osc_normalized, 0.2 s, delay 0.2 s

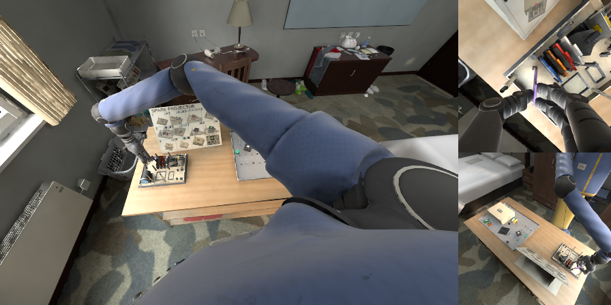R 817 201 880, -5 -1 -100, -90 -44 5, 0, tips 0 -11 176, 15 10 178, -15 10 178. Base. Head -26 53. Camera 126 -33 1650, 54 -26 -80, -43 -90 0

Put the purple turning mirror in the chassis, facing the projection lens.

[-0.004, 0.002, -0.002, 0.000, 0.000, 0.000, 1.00, 0.000, 0.000, 0.000, 0.000, 0.000, 0.000, 0.000, 0.000, 0.000, 0.000, 0.000, 0.000, 0.000, 0.000]
